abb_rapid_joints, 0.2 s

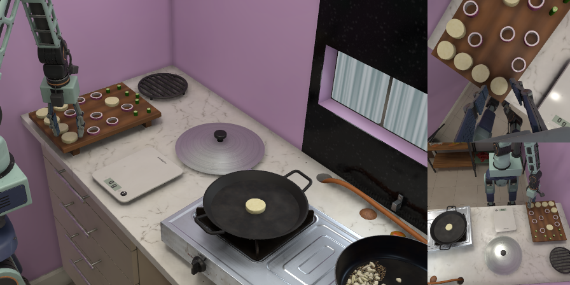R joints -20 28 16 132 -19 14 1, 345 229 83, 9 11 -99, 77 -64 -1, 60. Torso joints 445. Base. Camera -231 -1235 1101, 50 65 -57, 80 -60 2
MoveAbsJ [-20.2,27.9,15.5,132.0,-19.1,14.0,1.3], vmax, fine, tool0;
g_MoveTo 60.4;
Set_torso [444.6];
Set_base [0.0,0.0,0.0];

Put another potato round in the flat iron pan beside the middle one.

MoveAbsJ [-21.6,29.3,13.9,132.0,-19.9,12.3,2.1], vmax, fine, tool0;
Set_base [-0.1,0.1,0.0];
